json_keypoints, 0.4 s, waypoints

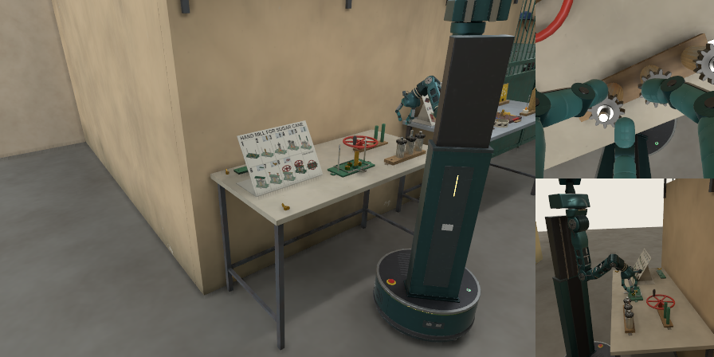R 381 153 221, 21 12 -97, -16 -97 -16, 33, tips 0 -25 152, 22 12 153, -21 12 153. Base. Camera -1749 505 797, 89 19 -41, 19 -98 -3
{"arm": {"points": [355.5, 138.4, 337.1, 384.8, 179.1, 224.9, 376.5, 127.5, 216.5], "thumb": [0.0, -24.7, 152.1], "index": [21.5, 12.4, 152.9], "middle": [-21.4, 12.4, 152.7]}, "base": [0.0, 0.0, 0.000]}

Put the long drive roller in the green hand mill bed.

{"arm": {"points": [383.7, 108.2, 284.5, 390.7, 134.0, 164.6, 377.8, 83.2, 164.4], "index": [21.7, 12.0, 152.9], "middle": [-21.3, 12.7, 152.8]}, "base": [0.1, 0.0, 0.000]}
